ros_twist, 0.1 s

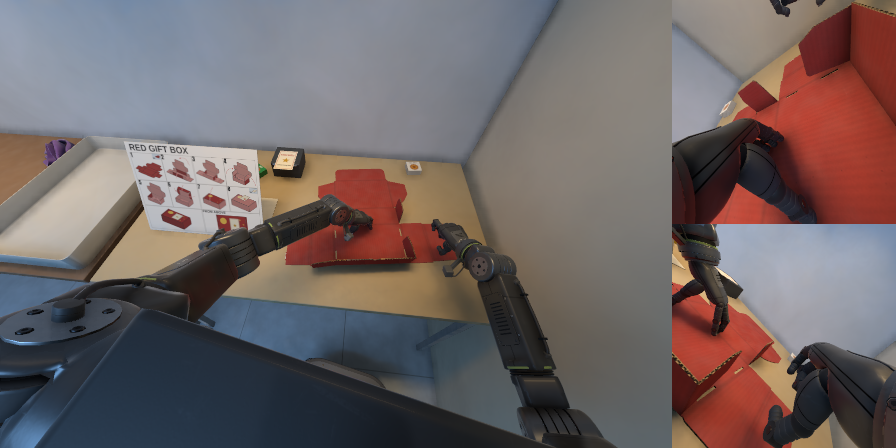R 565 -165 874, 35 19 -92, 81 43 40, 28, tips 13 11 90, 13 68 91, 5 37 63, -8 34 55, -18 33 50. L 576 70 794, 1 1 -100, -73 69 0, 81, tips 13 11 103, 18 -89 104, 3 -90 105, -11 -90 102, -24 -88 86. Base. Head 16 54. Camera 116 20 1474, 56 16 -81, 28 -96 0

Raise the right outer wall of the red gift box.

right_twist: {linear: {x: 0.037, y: -0.172, z: -0.139}, angular: {x: -0.24, y: 0.42, z: 0.03}}
right_gripper: {position: 0.028}
right_thumb: {thumb_x: 0.000, thumb_y: 0.000, thumb_z: 0.000}
right_index: {index_x: 0.000, index_y: 0.000, index_z: 0.000}
right_middle: {middle_x: 0.000, middle_y: 0.000, middle_z: 0.000}
right_ring: {ring_x: 0.000, ring_y: 0.000, ring_z: 0.000}
right_little: {little_x: 0.000, little_y: 0.000, little_z: 0.000}
left_twist: {linear: {x: 0.000, y: 0.000, z: 0.000}, angular: {x: 0.00, y: 0.00, z: 0.00}}
left_gripper: {position: 0.073}
left_thumb: {thumb_x: 0.000, thumb_y: 0.000, thumb_z: 0.000}
left_index: {index_x: 0.000, index_y: 0.000, index_z: 0.000}
left_middle: {middle_x: 0.000, middle_y: 0.000, middle_z: 0.000}
left_ring: {ring_x: 0.000, ring_y: 0.000, ring_z: 0.000}
left_little: {little_x: 0.000, little_y: 0.000, little_z: 0.000}
cmd_vel: {linear: {x: 0.000, y: 0.000}, angular: {z: 0.00}}
head: {pan: 0.00, tilt: 0.00}
